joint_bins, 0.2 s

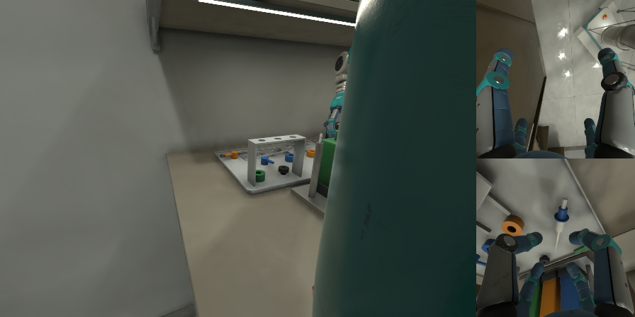R joints 70 115 -120 63 -38 78 -28, 144 -741 77, -6 31 -95, -86 47 21, 50, tips 0 -32 123, 32 0 123, 0 31 123, -32 0 123. L joints 85 96 -58 114 -66 103 -48, 357 398 277, 0 0 -100, 0 -100 0, 126, tips 0 73 123, 73 0 123, 0 -73 123, -73 0 123. Torso joints 476. Base. Head -60 20. Camera 123 -80 219, 47 -81 -35, -86 -51 0

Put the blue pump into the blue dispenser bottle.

121 117 120 112 142 125 129 101 128 128 128 128 128 128 128 128 128 128 128 128 128 128 128 128 128 128 128 255 128 128 128 128 128 128 128 128 128 128 128 128 128 128 128 128 128 128
